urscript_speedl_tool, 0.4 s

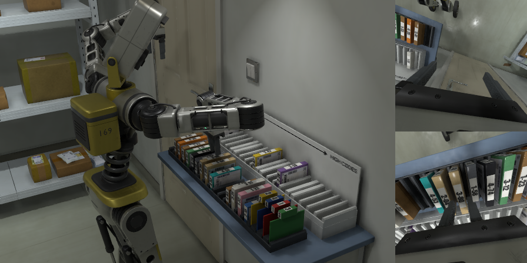R 40 809 1598, 13 99 6, -45 0 89, 28. L -203 545 2041, 0 100 0, -56 0 83, 110. Base. Camera 941, -1 41 91, 100 3 0

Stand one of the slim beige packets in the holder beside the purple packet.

speedl(in_tool([0.004, -0.001, 0.006, 0.00, 0.00, 0.00]), a=5) # right
rq_move(189) # right
speedl(in_tool([0.000, 0.000, 0.000, 0.00, 0.00, 0.00]), a=5) # left
rq_move(0) # left
set_base([0.000, 0.000, 0.000])
